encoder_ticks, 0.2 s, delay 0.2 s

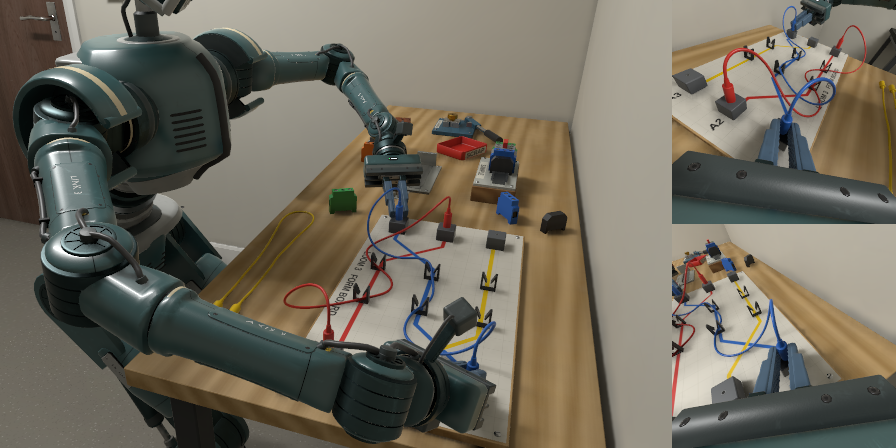R joints 75 49 -83 50 -32 65 -88, 626 -297 54, 34 81 -47, 93 -38 1, 12. L joints 82 67 -102 118 -58 19 -51, 445 123 51, 34 -81 -47, -92 -38 -2, 13. Torso joints 281. Base. Camera 637 -817 498, -28 85 -45, 95 32 1
2900,2604,1108,2614,1685,2789,1046,12,2982,2815,886,3390,1387,2259,1473,13,281,0,0,2048

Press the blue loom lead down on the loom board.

2910,2603,1096,2617,1666,2796,1065,0,3006,2812,868,3389,1363,2278,1509,0,279,0,0,2048
